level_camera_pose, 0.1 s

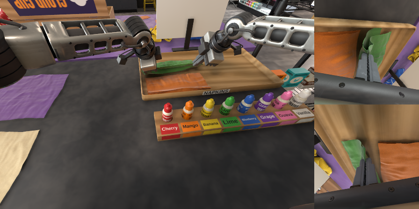R 168 310 523, -32 83 46, 11 51 -85, 2. L -13 309 487, 19 83 53, -11 -52 85, 2. Base. Head -8 48. Camera 367, 0 74 67, 100 0 0
R542577381468583546511551415002 L497577372519583553489448585002 B500500500 E500500

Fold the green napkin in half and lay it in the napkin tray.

R542573383467581549511555417000 L496573374518580557490444582000 E499499
